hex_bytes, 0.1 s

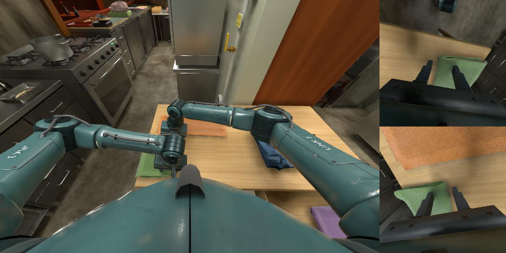R -88 519 353, -20 98 -5, 98 20 0, 46. L -88 517 213, -21 97 9, -98 -21 0, 49. Base. Head 0 49. Camera 1350, 0 75 66, 100 0 0

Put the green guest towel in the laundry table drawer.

8007FE80E80080080093D8028018138008008008E3800800800800800
